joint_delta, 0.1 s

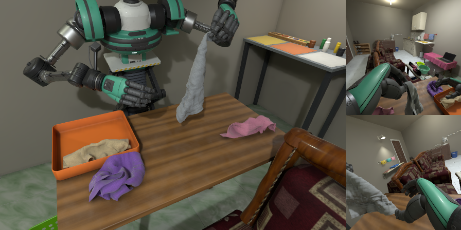R joints 30 53 -19 111 95 -33 28, 552 -128 217, 7 90 -43, 97 3 23, 50, tips 15 15 124, 21 79 125, 4 79 126, -13 80 122, -28 82 109. L joints 66 51 -27 114 75 -65 52, 550 116 366, 13 -68 -72, -96 8 -25, 0, tips 16 -43 122, 21 -57 125, 4 -56 124, -13 -53 122, -28 -54 109. Torso joints 199. Base. Camera 1140 -333 541, -73 38 -56, 46 89 1

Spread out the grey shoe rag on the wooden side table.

R486476472498460534515499t500500500i500500500m500500500r500500500l500500500 L525483481499478482515500t501494497i499505498m500501499r500500500l500500500 B500500500
